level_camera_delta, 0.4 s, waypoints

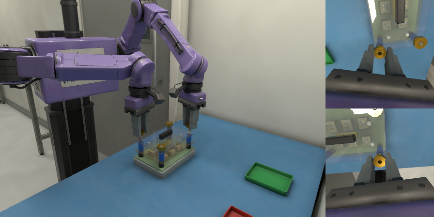R -69 327 668, 0 100 0, -57 0 -82, 27. L 102 327 728, 0 100 0, -52 0 85, 27. Base. Camera 457, 0 35 94, 100 -1 0

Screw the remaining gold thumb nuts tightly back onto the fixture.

R501510500500500500473 L500511500500500500473
